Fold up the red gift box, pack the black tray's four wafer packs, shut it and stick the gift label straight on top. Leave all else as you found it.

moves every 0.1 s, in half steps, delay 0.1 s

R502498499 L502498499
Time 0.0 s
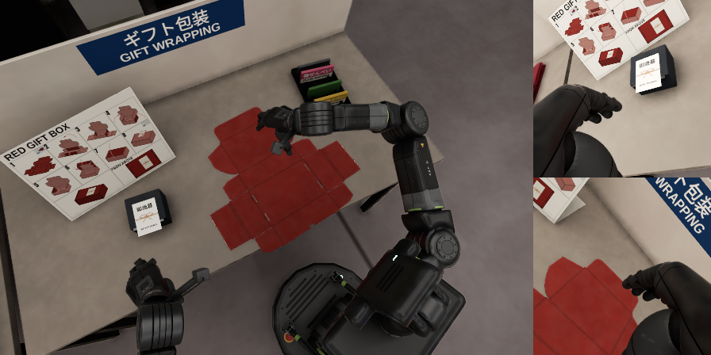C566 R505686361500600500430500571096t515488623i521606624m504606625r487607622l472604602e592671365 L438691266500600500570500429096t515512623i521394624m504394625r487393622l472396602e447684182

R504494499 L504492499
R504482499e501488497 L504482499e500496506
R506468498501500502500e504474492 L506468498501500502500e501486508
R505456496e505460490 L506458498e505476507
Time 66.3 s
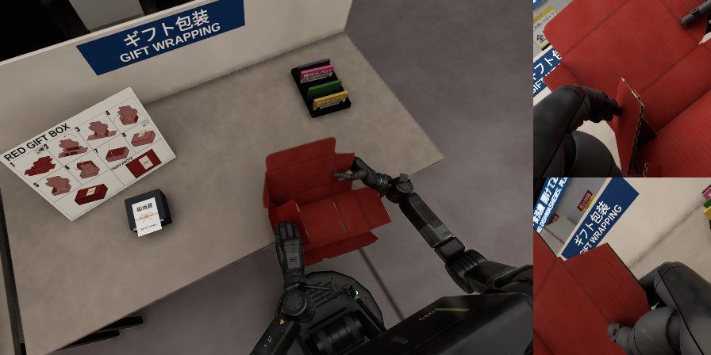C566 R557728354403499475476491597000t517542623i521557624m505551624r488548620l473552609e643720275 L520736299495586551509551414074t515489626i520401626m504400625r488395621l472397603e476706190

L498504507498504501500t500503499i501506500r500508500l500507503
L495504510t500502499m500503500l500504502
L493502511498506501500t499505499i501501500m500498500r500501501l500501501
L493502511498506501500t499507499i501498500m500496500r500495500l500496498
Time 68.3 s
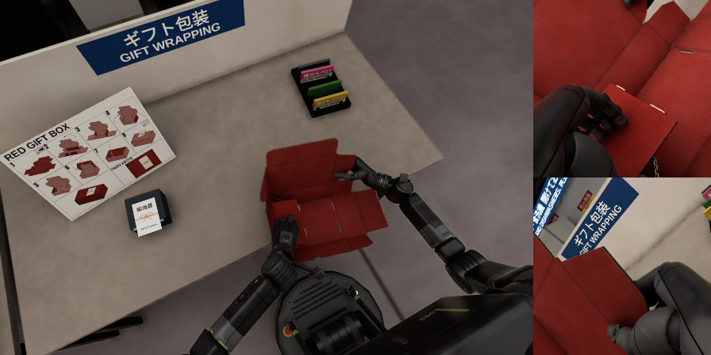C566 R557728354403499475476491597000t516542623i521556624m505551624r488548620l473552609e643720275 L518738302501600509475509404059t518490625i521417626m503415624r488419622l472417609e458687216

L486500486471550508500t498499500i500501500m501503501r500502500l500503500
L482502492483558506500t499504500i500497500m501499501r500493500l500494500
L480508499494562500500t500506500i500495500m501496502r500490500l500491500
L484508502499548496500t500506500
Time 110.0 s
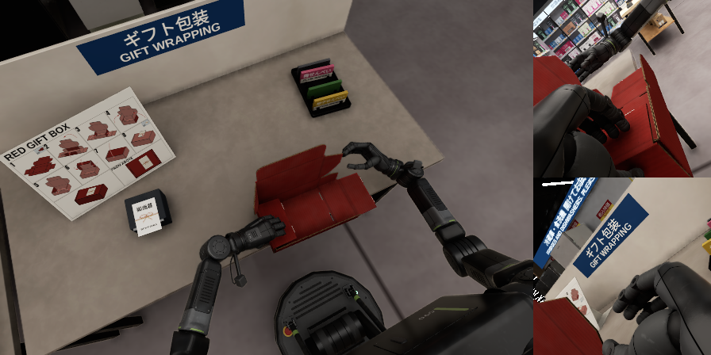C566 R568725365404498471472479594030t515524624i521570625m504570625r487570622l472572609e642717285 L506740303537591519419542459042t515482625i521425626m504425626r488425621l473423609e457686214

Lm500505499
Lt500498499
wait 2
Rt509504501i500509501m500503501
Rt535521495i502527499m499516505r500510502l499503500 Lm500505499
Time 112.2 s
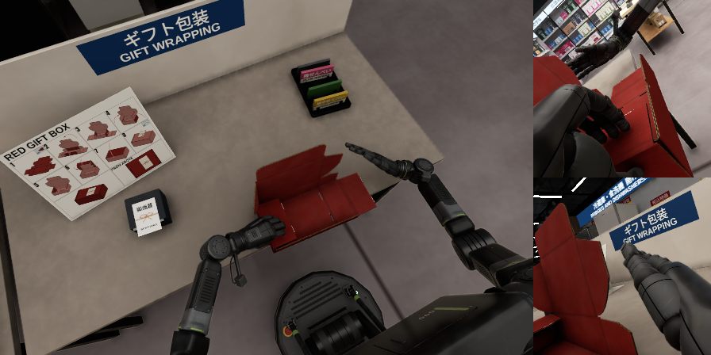C566 R578736354415532458447447566028t555604575i526640601m504654602r482645598l460623585e648714289 L506740303537591518419542459041t515482624i521425626m504425625r488425621l473423609e457686214

R527528469552476479500
R515520478552476479500 Lm500505500
R507516483550478480500
R500512489550478480500t501500500
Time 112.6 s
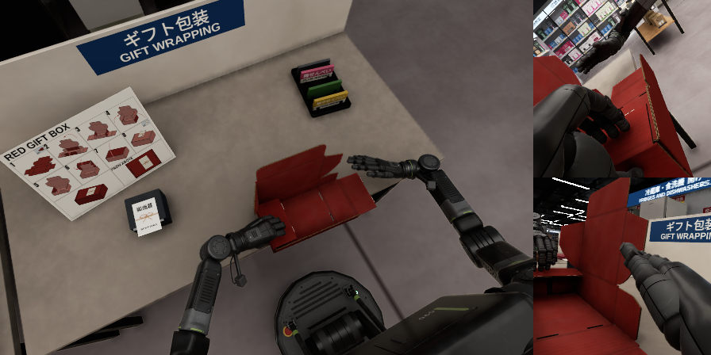C566 R584742349429559462430437533028t556604575i526640601m504654602r482645598l460623585e652711290 L506740303537591518419542459041t515481624i521425626m504425625r488425621l473423609e457686214

R500514489550476480500
R498514488550476480500t499500500
R492518484548476481500t497501500
R470532475539472480500
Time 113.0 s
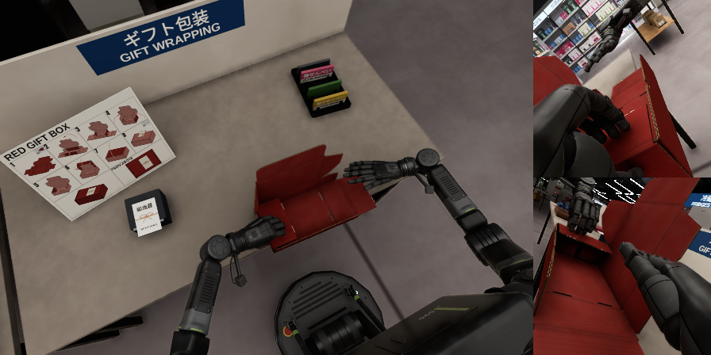C566 R584747347445580478418443497029t557603575i526640601m504654602r482645598l460623585e655710291 L506740303537591518419542459041t515481624i521425626m504425625r488425621l473423609e457686214

R438550463524468479500t499501500
R414556456510470481500 Lt501497501
R409552458501476485500
R411540464499484490500
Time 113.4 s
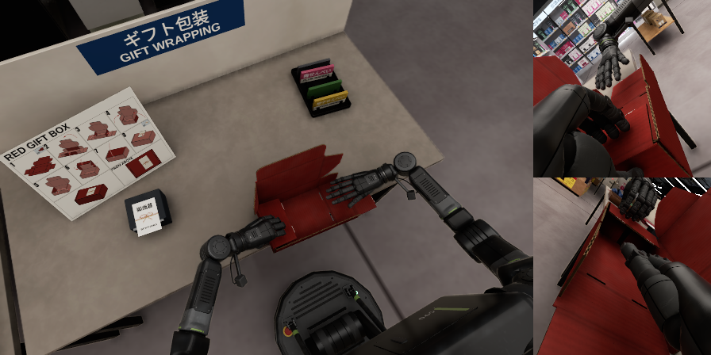C566 R571758339461590481415457471028t556604575i526641601m504654602r482645598l460623585e649710294 L506740303537591519419542459041t515481625i521425626m504425625r488425621l473423609e457686214

R415528469500490494500t500500499
R418520472501494496500t499500500 Lt500497499
R419516476501494497500t499500500
R431514480t499500500
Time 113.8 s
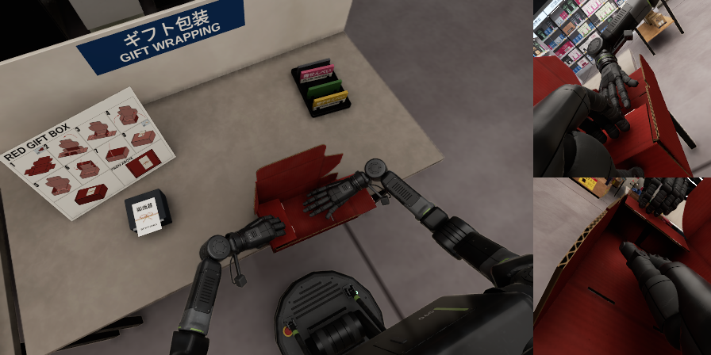C566 R551765332468592477415461464029t556603574i526641601m504654602r482645598l460623585e632713297 L506740303537591518419542459041t515481625i521425626m504425626r488425621l473423609e457686214

R450508486501498497500t499501500
R475504490t501500500
Rt501500500
hold
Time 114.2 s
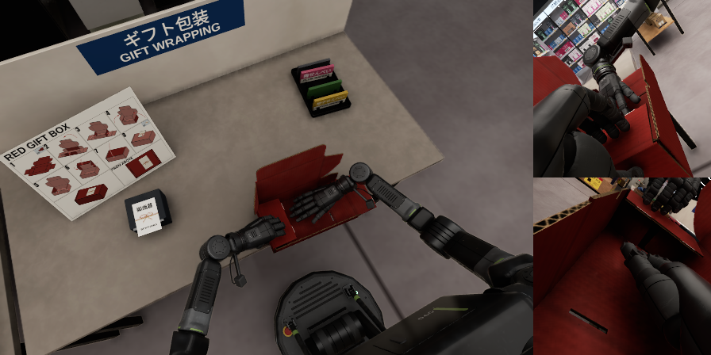C566 R544766330469593477415463463028t556604574i526641601m504654602r482645598l460623585e626713297 L506740303537591518419542459041t515481625i521425626m504425626r488425621l473423609e457686214

Rt501500500 Lt500498499
hold
Ri500499500
Rt499500500i500503496 Lm499505499
R503498501
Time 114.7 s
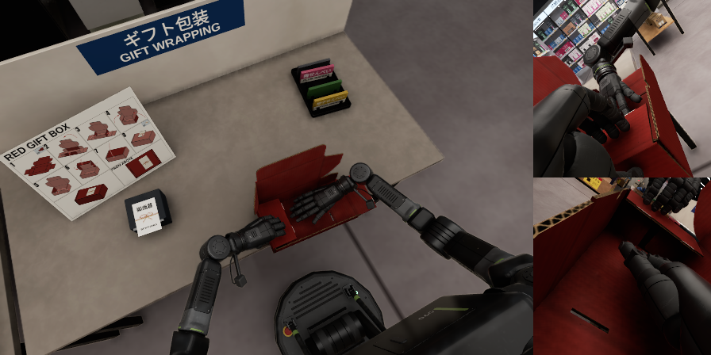C566 R544766330469592477415463463028t558603574i526640602m504654602r482645598l460623585e626713297 L506740303537591519419542459041t515481624i521425626m504425625r488425621l473423609e457686214

Rt499500500
Lt501498500
Lm500505499
hold
R496500495500498500500i500499500
R485502482499496496500i501503496 Lm501505499
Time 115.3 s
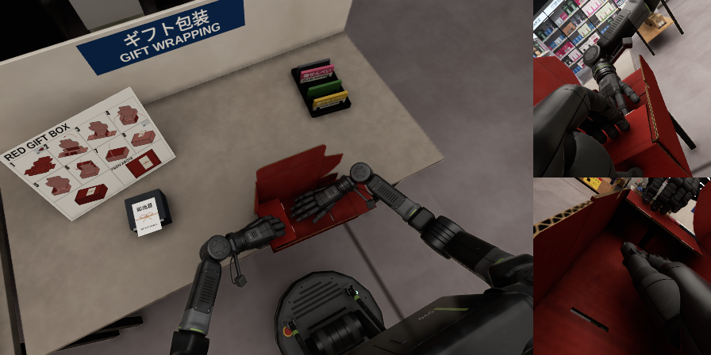C566 R544766330469592477415463463029t556604574i526641601m504654602r482645598l460623585e627713297 L506740303538591518419542459041t515481624i521425626m503425625r488425621l473423609e457686214

R472504470496494495500e484498502
R461504461495492493500
R457504458497492492500
R457502464 L501502497t501497501
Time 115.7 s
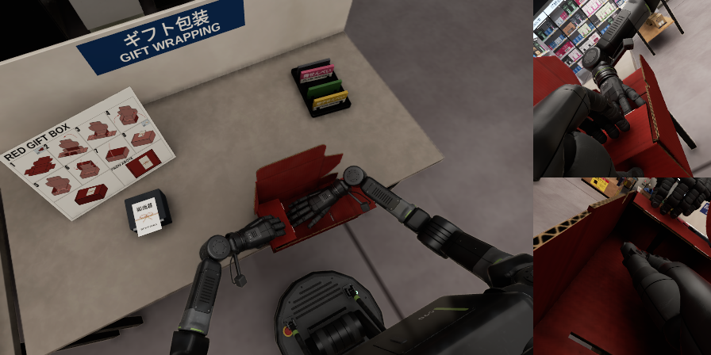C566 R538767323474593474416465459029t556604574i527641600m504654602r482645598l460623585e621712297 L506740303537591519419542459041t515481624i521425626m504425625r488425621l473423609e457686214

R463500473i500499500 L501500497
R470498481500500500500i500503496
R478498487
R481498490m500499500 Lt500497499
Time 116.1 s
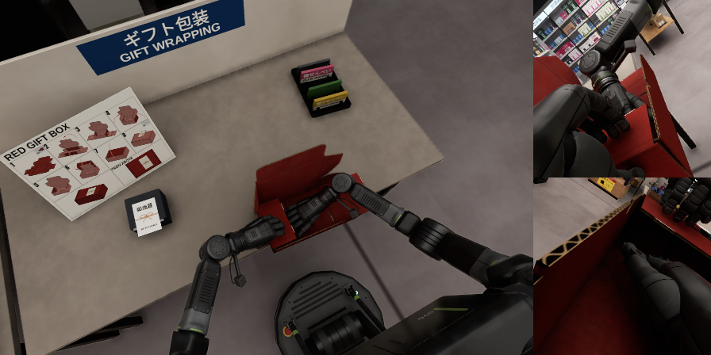C566 R531768318476593473415466458028t556604574i526639602m504653602r482645598l460623585e617713296 L506740303537591518419542459041t515482625i521425626m504426625r488425621l473423609e457686214

R484498491
R485498493i500499500m500501499 Lm499504499
R485498493i500503496m500501499
R485498493 L504506499
